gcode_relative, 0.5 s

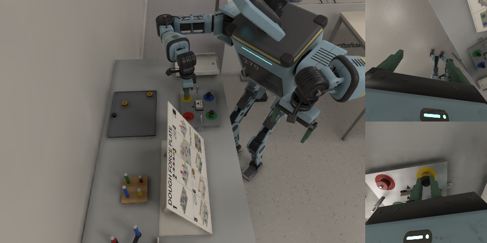R 429 -182 55, -1 1 -100, -57 -82 0, 19. L 435 348 288, 0 0 -100, 0 -100 0, 110. Base. Camera 1069 535 1006, -41 -48 -77, -76 66 -1

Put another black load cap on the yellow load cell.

T1 G91 G1 X0.1 Y-0.1 Z-4.3 A0.0 B0.0 C0.0 S33.3
